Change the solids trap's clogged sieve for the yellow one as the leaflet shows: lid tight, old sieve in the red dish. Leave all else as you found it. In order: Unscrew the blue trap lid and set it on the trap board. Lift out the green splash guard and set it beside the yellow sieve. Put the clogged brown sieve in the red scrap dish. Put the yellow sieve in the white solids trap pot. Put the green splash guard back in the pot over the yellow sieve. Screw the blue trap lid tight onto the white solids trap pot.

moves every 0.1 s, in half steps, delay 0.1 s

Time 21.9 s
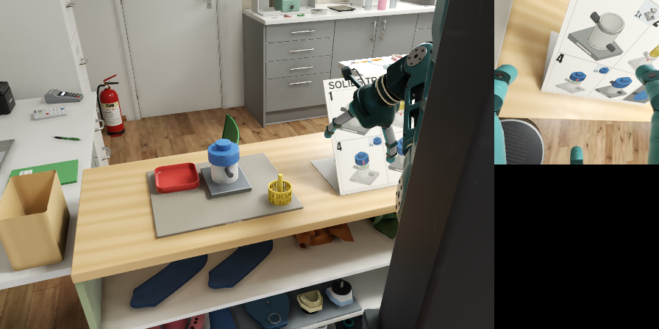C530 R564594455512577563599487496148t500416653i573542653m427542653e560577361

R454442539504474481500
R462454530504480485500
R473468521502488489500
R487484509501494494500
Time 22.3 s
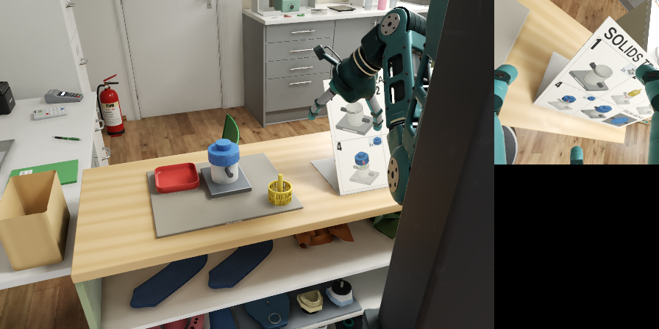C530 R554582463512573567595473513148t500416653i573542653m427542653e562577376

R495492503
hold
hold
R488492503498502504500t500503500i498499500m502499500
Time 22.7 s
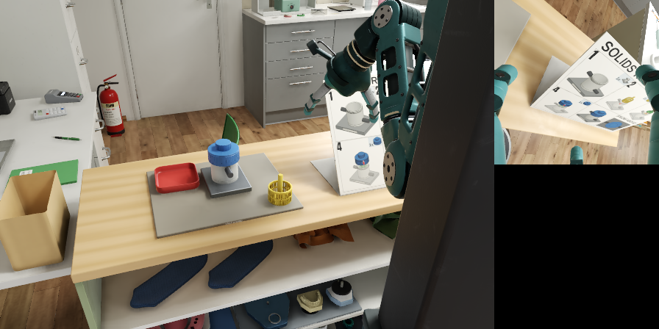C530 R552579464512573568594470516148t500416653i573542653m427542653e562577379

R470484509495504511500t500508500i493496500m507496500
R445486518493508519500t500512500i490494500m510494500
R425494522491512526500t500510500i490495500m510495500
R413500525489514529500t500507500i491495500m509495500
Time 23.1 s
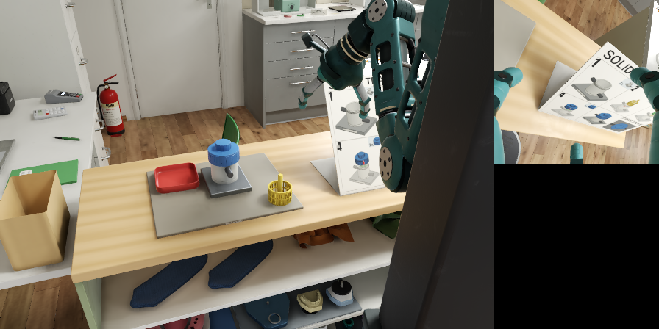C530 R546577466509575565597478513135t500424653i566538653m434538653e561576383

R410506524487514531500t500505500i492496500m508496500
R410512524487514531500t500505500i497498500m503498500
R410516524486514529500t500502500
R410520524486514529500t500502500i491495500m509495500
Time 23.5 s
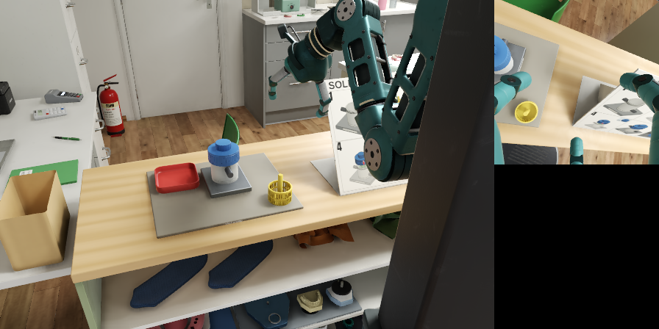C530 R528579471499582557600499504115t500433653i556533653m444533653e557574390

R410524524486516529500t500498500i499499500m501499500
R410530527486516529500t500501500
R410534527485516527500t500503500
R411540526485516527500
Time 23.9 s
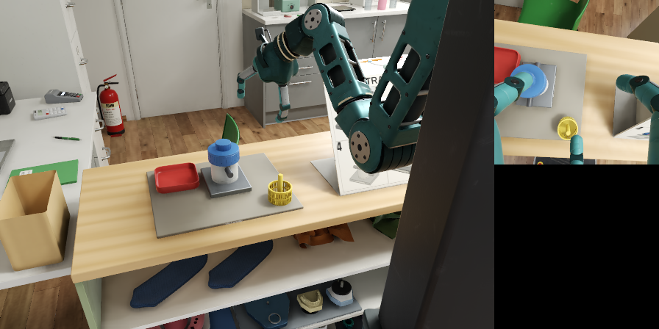C530 R508584476488587548598518491111t500433653i554531653m446531653e552573394

R415548524484516526500
R427556520486514522500
R441562516490512517500
R463554510493508512500
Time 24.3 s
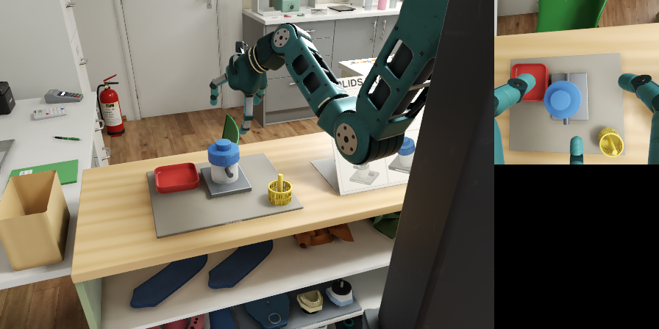C530 R490593480478589539592532477111t500437653i555532653m445532653e547570398

R485540506
R498522501
R502508499501500502500
R502502499
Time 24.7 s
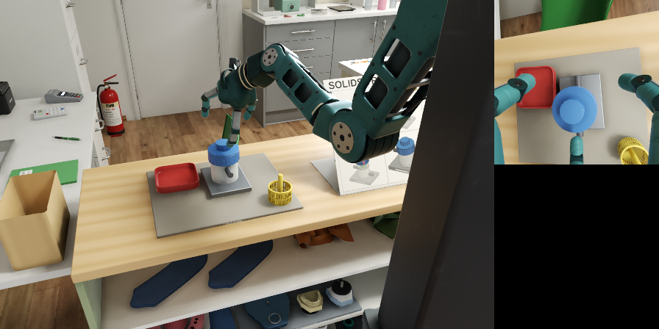C530 R485602482475589537589536473111t500437653i555532653m445532653e545570398

hold
hold
R499500496 B502500500
R499500488 B506500500
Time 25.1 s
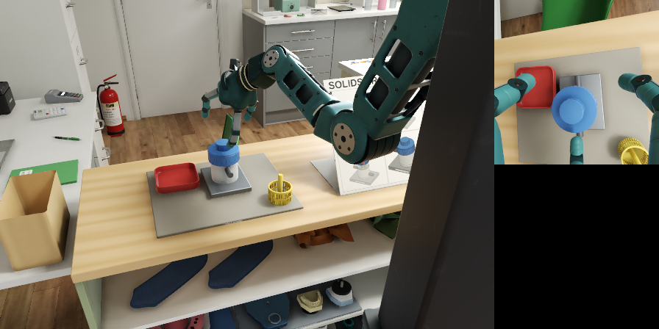C530 R485602481475589538589537473111t500437653i555532653m445532653e546570398

R500500483 B509500500
R499500481 B511500500
R499502481 B511500500
R500502483 B510500500
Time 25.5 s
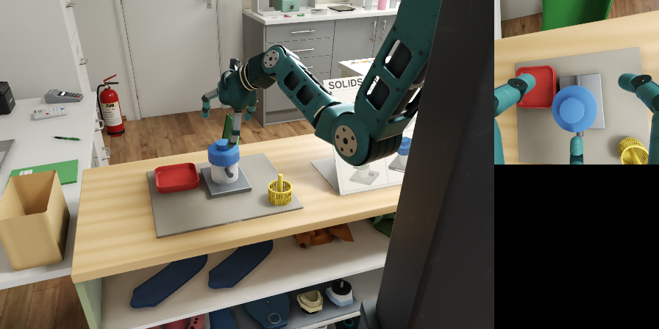C530 R485602481475589538589537473111t500437653i555532653m445532653e547571398

R499500488 B506500500
hold
R499498496
hold
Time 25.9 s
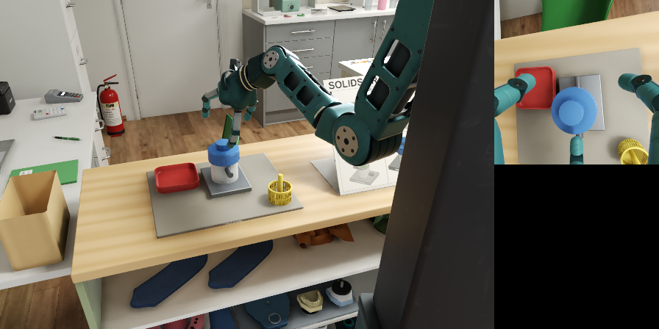C530 R485602482475589538589537473111t500437653i555532653m445532653e547572399

hold
hold
R498500501489506495500t500502500
R494500499479512490500t500506500i497498500m503498500
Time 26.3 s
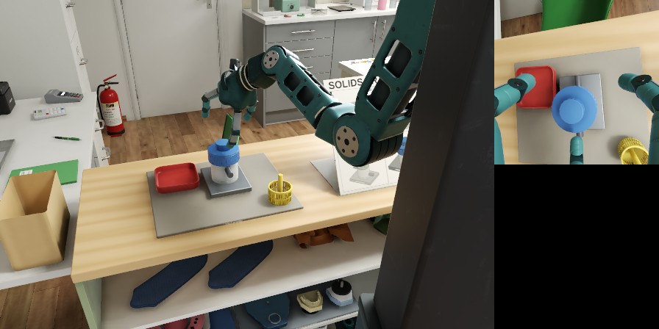C530 R485602481475589537589536472111t500437653i555532653m445532653e547572399

R491502497474516486500t500505500
R489504495473516485500i497498500m503498500
R491504497472516483500i497498500m503498500
R493506497473518482500i497498500m503498500
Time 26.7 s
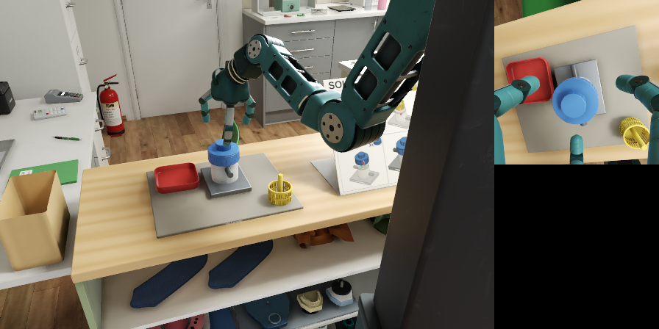C530 R484603480488597522588521457103t500442653i552530653m448530653e542569405

R493508497473518482500t500501500i497498500m504498500
R492508496473518482500t500502500
R491510497475518481500t500504500i493496500m507496500
R492514498477518480500t500500499i499499500m501500500
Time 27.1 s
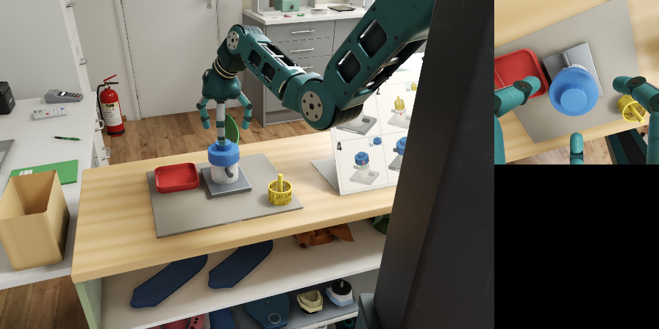C530 R483605479502600503583500444096t500443653i549528653m452528653e534562414

R491520497478518479500t500503500i495497500m505497500
R493526497479516480500t500499500i502501500m498501500
R496536498487510487500
R499544498t500499500
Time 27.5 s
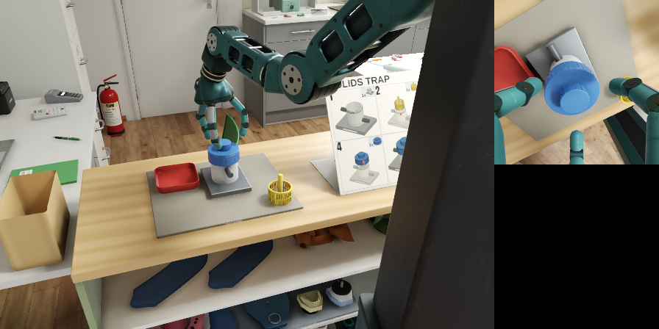C530 R481610478516598486574478436091t500445653i546526653m454526653e526553421

R501544497
R502536499500500500500
R500520500
hold
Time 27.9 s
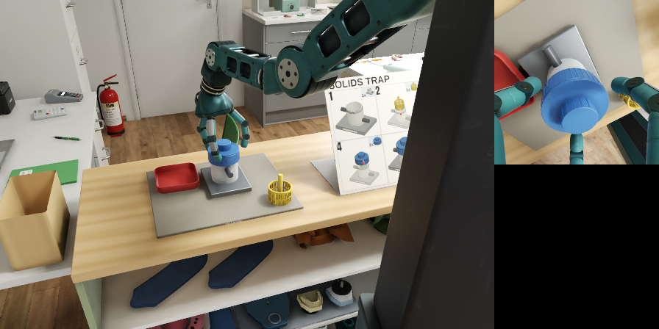C530 R482618478518597484573476436094t500444653i548527653m453527653e524550423

hold
hold
Rt500503500i498499500m502499500
Rt500508500i493496500m507496500
Rt500512500i490494500m510494500
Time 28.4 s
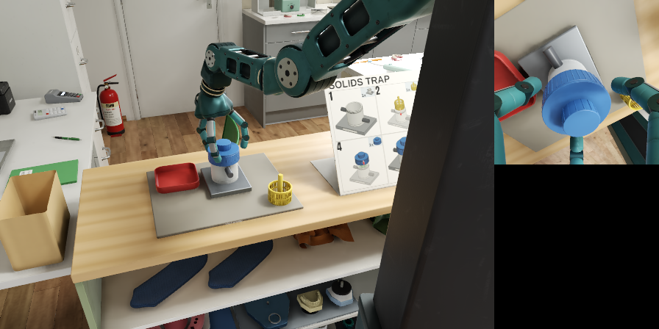C530 R481618478517597484573477436093t500445653i547527653m453527653e524550423

Rt500507500i494497500m506497500
Rt500505499i493496499m508495499
Rt500514497i482490495m520489495
Rt500523494i471483490m530482490
R500500500
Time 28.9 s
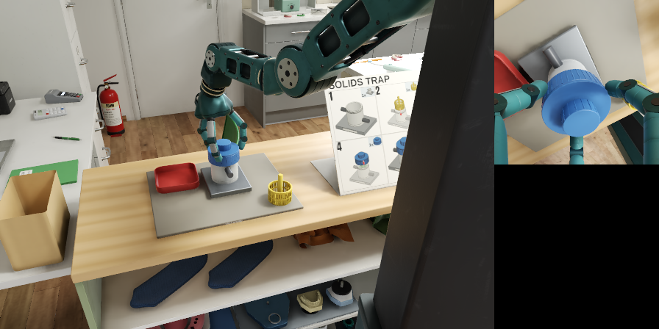C530 R481619478517597485573477436078t500453652i540523653m459524653e524550423

R500500500500496500500
R500498500500478500500
R499498498500456500500
R499498498499426498500
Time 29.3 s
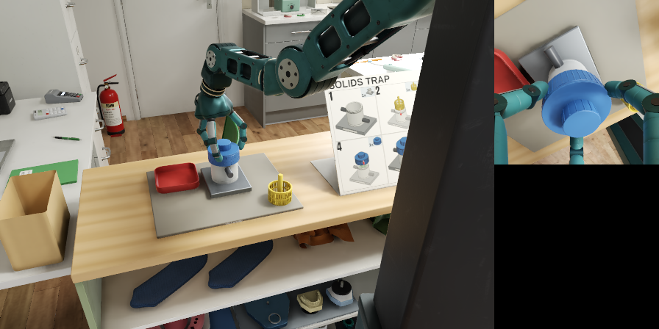C530 R481619478518597486577477440076t500454652i539523652m459523652e524550423

R499498496499404498500
R499498496500394500500
R502498496500392500500
R502498496500392500500
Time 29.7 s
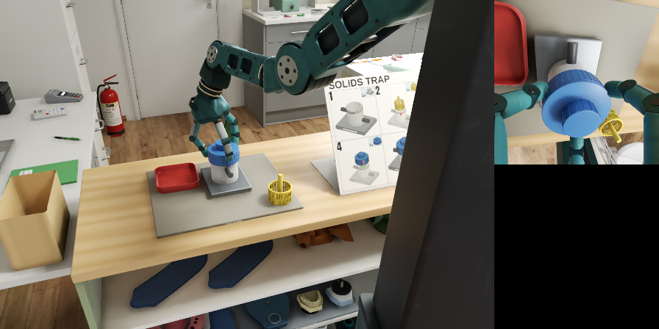C530 R481619477523597499597477495076t500454652i540523652m459523652e524549424

R502498496499392498500
R505498497499392498500
R505498497500392500500
R506498498502394499500
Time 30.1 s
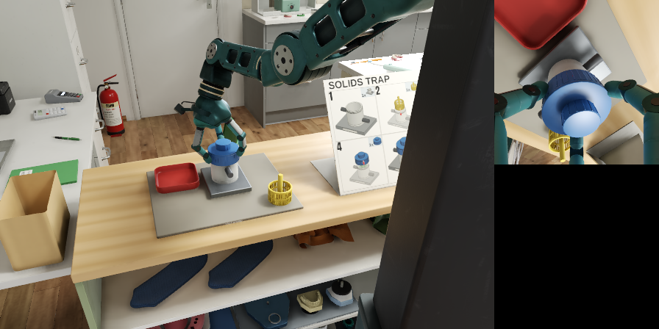C530 R481618477517597515572477565076t500454652i540523652m459523652e522545427

R506498498502394499500
R507498500502394499500
R506498501502394499500
R506498501502392499500
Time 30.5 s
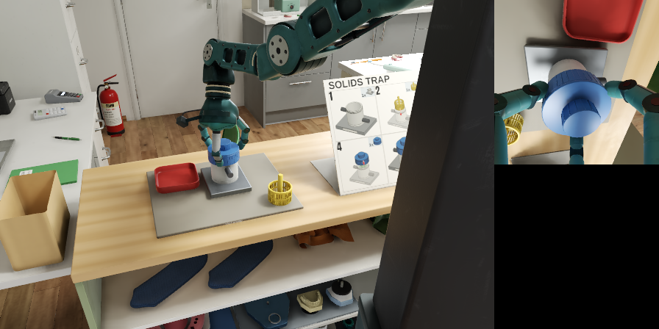C530 R481618477501597523506477597076t500454652i540523652m460523652e520542429

R507498503502392499500
R505498504502392499500
R505498504502394499500
R503498505500394500500
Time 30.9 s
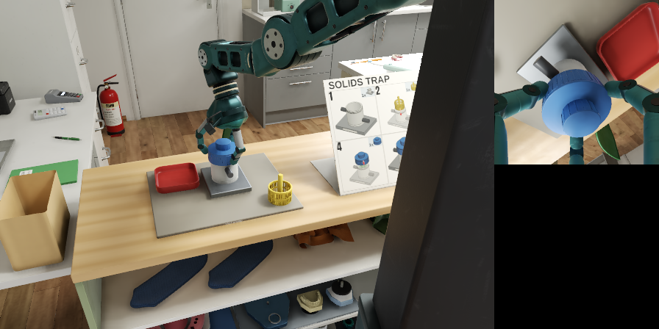C530 R482618477485597517436477573076t500454652i540523652m460523652e518539430

R503498505501394502500
R502498506501392502500
R502498506503396501500
R501500504503416501500
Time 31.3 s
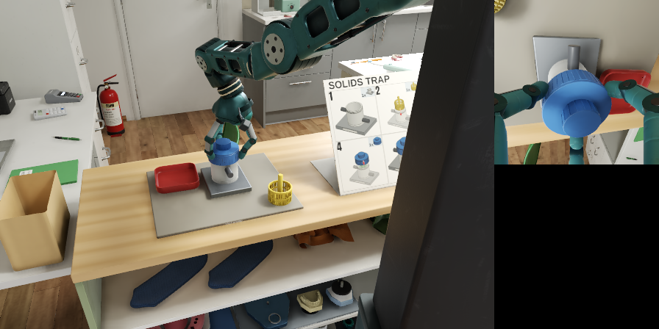C530 R482618477477597501403477508076t500454652i540523652m459523652e518541428

R501500504501442502500
R502500503500470500500
Ri472485491m529483490
R501500502i472485491
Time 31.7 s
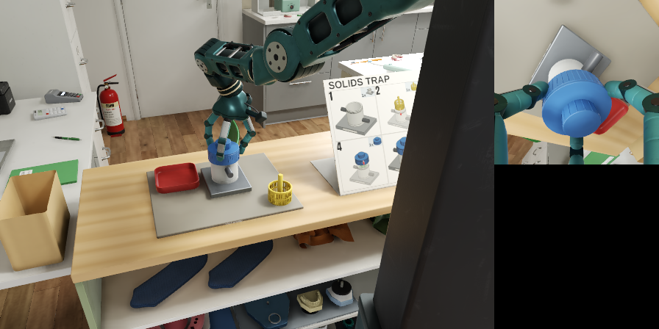C530 R482618477479597491409478465076t500455652i540523652m459523652e519544426

Ri472485491
Rt500516497i478489494m523487494
Rt500505499i492496499m508495499
Rt500499500i501500500m499500500
Rt500499500
Rt500498500i501501500m499501500
Rt500498500i501501500m499501500
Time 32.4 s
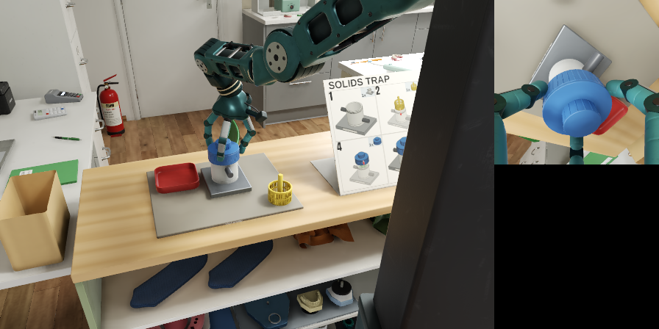C530 R482618477479598492409478464080t500453652i542524652m458524652e519544426

Rt500495500i504502500m495503500
Rt500494500i505503500m495503500
Rm497502500
Ri502501500
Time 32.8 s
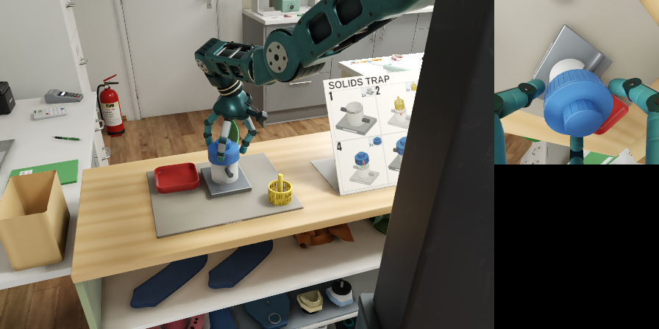C530 R482618478479597492409478465089t500448652i545526652m454527653e519544426

R499500498500502500500
R501500497500520500500
R501500497501544502500
R501498497499572503500
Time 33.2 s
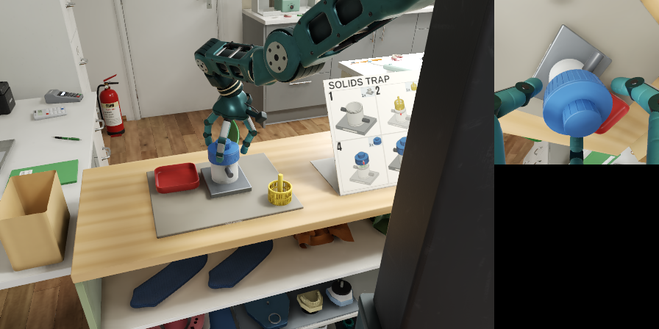C530 R482618477479597493407478469092t500446652i547527652m453527653e519544426

R499500496498594501500
R499500496499604498500
R499498496499604498500
R499498498500604500500
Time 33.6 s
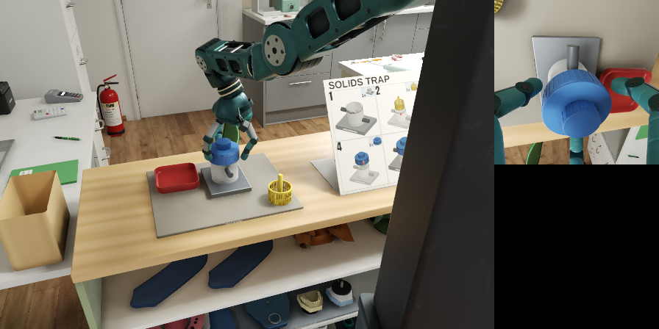C530 R482618477478597507407477529092t500446652i547527652m453527653e518541428

R497498499500606500500
R499500498498606501500
R499500498498606501500
R499500498500604500500
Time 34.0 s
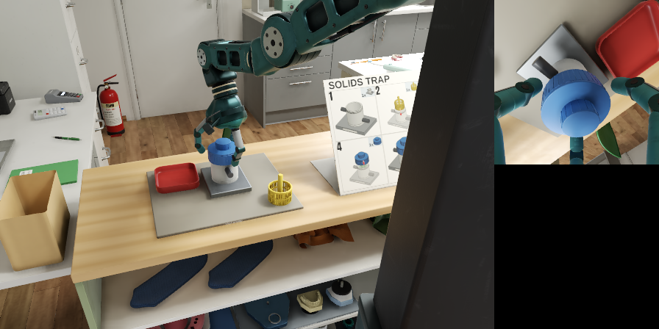C530 R482618477489597520452477585092t500446652i547527652m453527653e518539430

R498500501500604500500
R498500501500606500500
R497500502501606502500
R497500502501606502500
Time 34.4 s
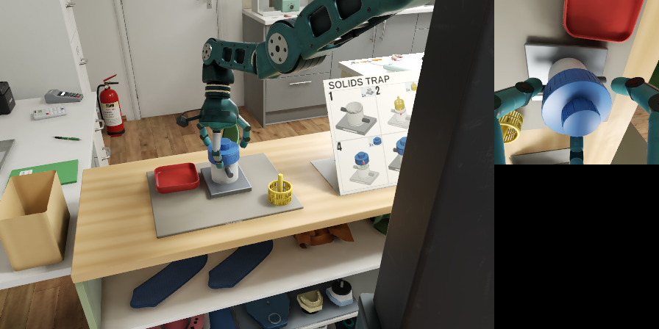C530 R482618477506597522524477594092t500446652i547527652m453527653e520542429

R498500504498604501500
R499500503498604501500
R501500504500602500500
R499502503501582502500
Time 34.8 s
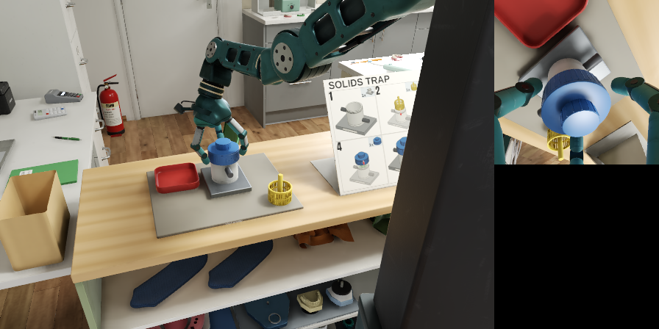C530 R481618477520597512582477552092t500446652i547527652m453527653e523546427

R498500501501558502500
R500500500500530500500
hold
hold
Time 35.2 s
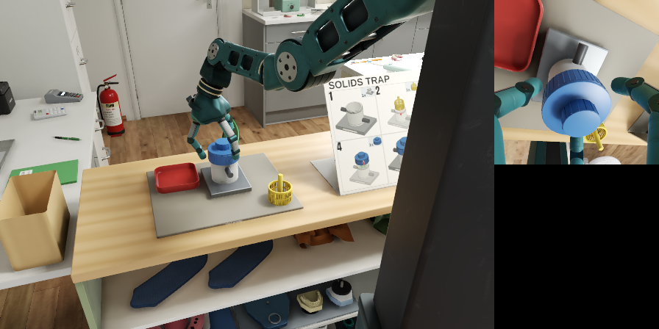C530 R481618477523597502597477510092t500446652i547527652m453527653e524548425

Rt500503500i498499500m502499500
Rt500509501i493496500m507496500
Rt500512500i490494500m510494500
Rt500501500i498499500m501499500
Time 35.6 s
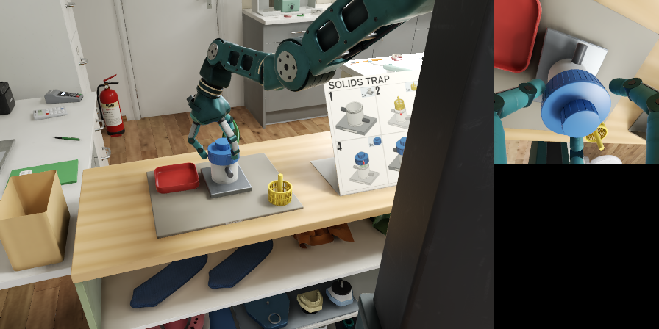C530 R481618477523597502597477510083t500451653i543525652m457525653e524548425

Rt500506499i493496499m509495499
Rt500516497i482489496m520488495
Rt500525494i472484491m530482490
hold
R500498500502496499500t500523494
R502498499502478499500
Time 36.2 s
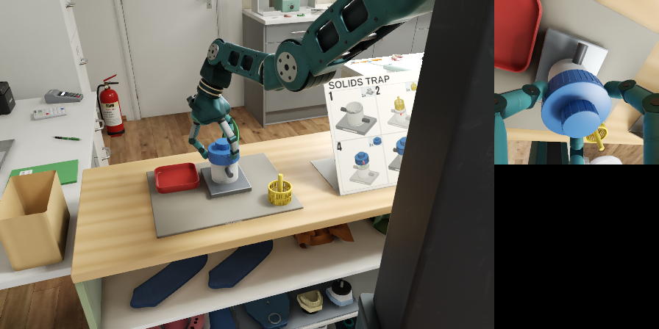C530 R481618477522597502597478511076t500454652i539523652m459524652e524548425

R501498497502456499500
R502498496500428500500
R502498496499406498500
R503498498501396497500
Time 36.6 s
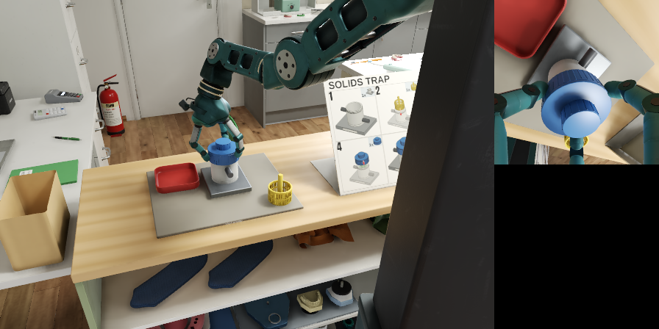C530 R481618477519598511586478547076t500454652i539523652m459523652e524548426

R505498497502392499500
R505498497502392499500
R506498498502392499500
R504498499502394499500
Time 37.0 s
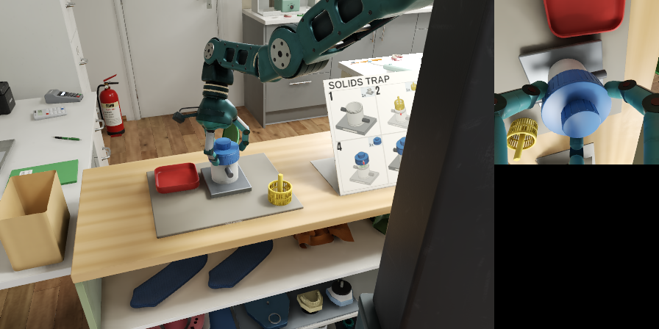C530 R481618477506597522529477593076t500454652i539523652m459524652e521543428

R506498501502394499500m528482491
R506498501502394499500m528482491
R506498501502392499500m528482491
R505498504502392499500m528482491
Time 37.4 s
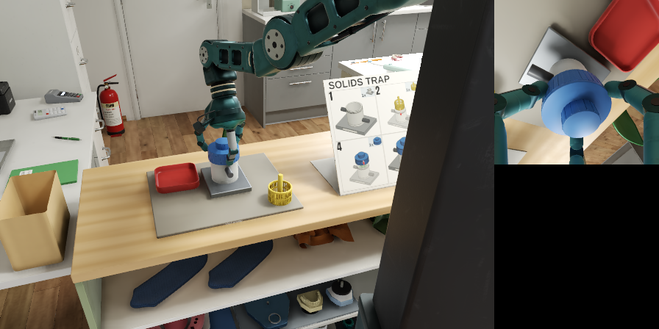C530 R482618477489597520456477587076t500454652i539523652m459524652e519540430

R505498504500394500500m528482491
R503498505501394502500m528482491
R503498505503394501500i474484491m528482491
R502498506503392501500m528482491
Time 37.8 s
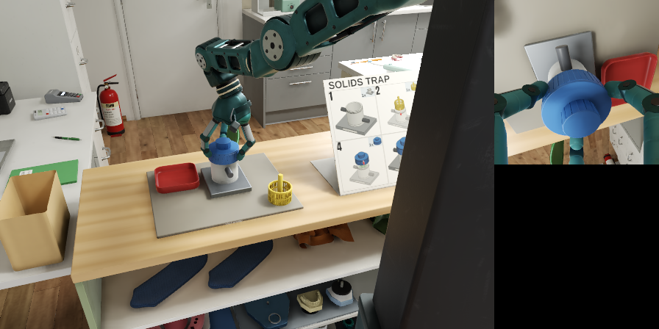C530 R482618477478597507408477531076t500454652i539523652m459524652e518540429

R502498506501392502500m528482491
R501498504501392502500m528482491
R499498506501394502500m528482491
R499498506500394500500m528481491
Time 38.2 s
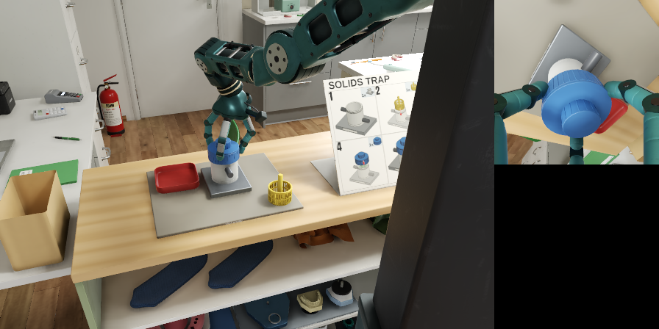C530 R482618477480597490413477457076t500454652i539523652m459524652e519545426

R498498504500398500500m528481491
R498498504501416502500i474484491m528481491
R499498503499442503500i474484491m528481491
R499498503499470503500i474484491m527481491
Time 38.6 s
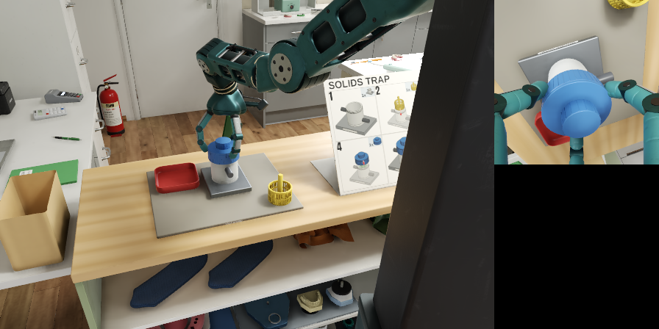C530 R482618478491598480457478412076t500454652i539523652m459524652e521548423

Rm528481491
R501498502500498500500m528481491
Rm528481491
Rm528481491
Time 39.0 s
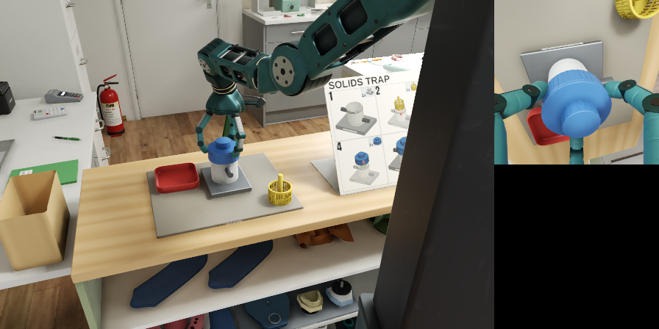C530 R482618478492598479466478409076t500454652i539523652m459524652e522549423

R501500502498502501500t500517496i480488494m521485494
Rt500506499i493496499m507495499
Rt500499500i501500500m499500500
Rt500499500
Rt500498500i501501500m499500500
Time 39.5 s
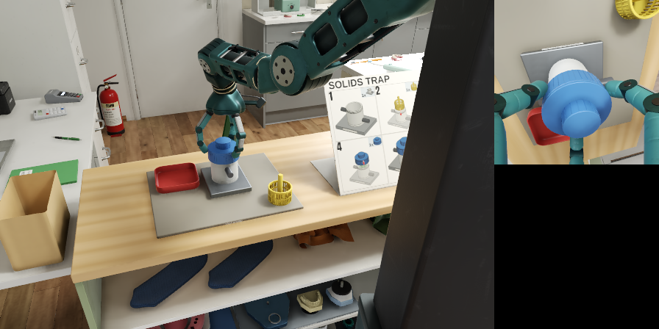C530 R482618478492598479466478409080t500453652i541524652m457525652e522549423

Rt500498500i501501500m499501500
Rt500495500i505503500m496502500
Rt500494500i507504500m495503500
Ri505503500m497502500
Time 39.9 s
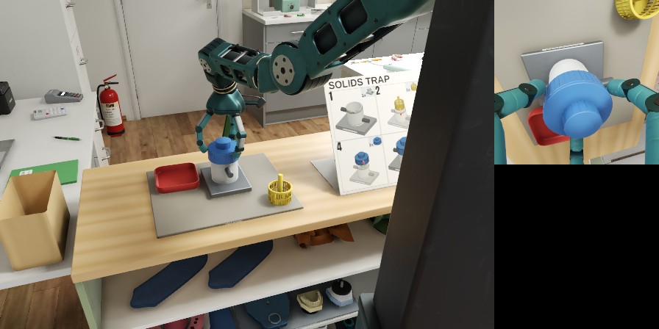C530 R482618478492597479465478409087t500449652i544525652m454526652e522549423

Ri502501500
R499498498500504500500
R500498500500520500500m501500500
R502500499500544500500
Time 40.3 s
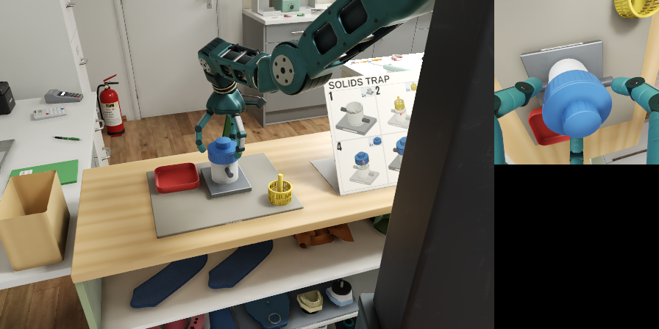C530 R482617478491597479463477410093t500446652i547527652m452528652e522549423

R503500498500572500500
R502500496500592500500
R502500496500602500500
R501500497500606500500
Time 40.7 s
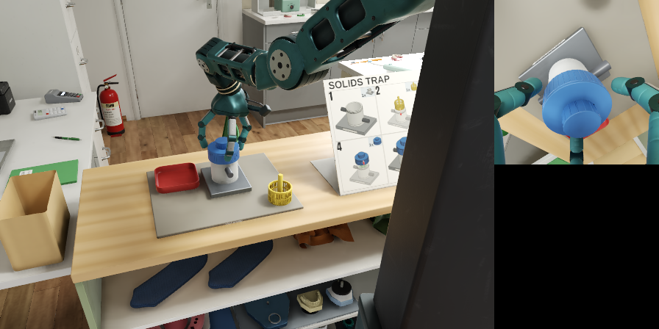C530 R482617477481597487421477443093t500446652i547527652m453527652e520547424

R501500497498606501500
R502498496498604501500
R502498496500604500500
R501500497500606500500
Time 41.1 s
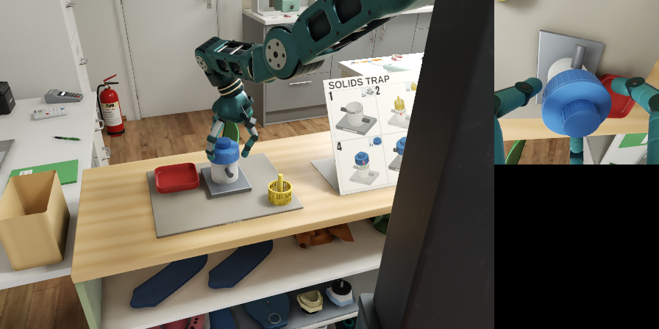C530 R482617477477597503404477513093t500446652i547527652m453527652e519543427

R498500497500606500500
R498500497498606501500
R497498499498604501500
R498498501498604501500
